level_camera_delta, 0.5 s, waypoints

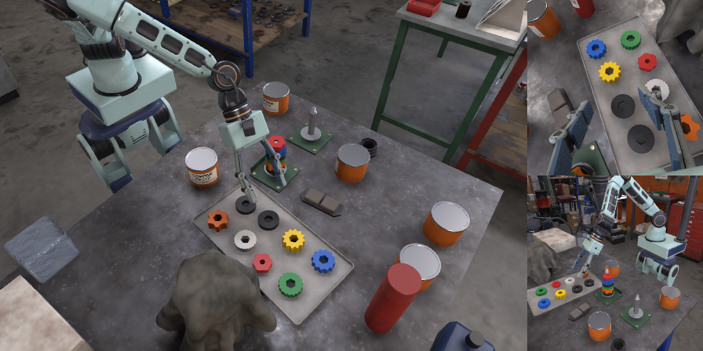R 1 718 579, 34 82 -47, -81 0 -58, 76. Base. Camera 851, 0 76 65, 100 1 0

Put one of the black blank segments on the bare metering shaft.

R503604488500502499500 B500500500
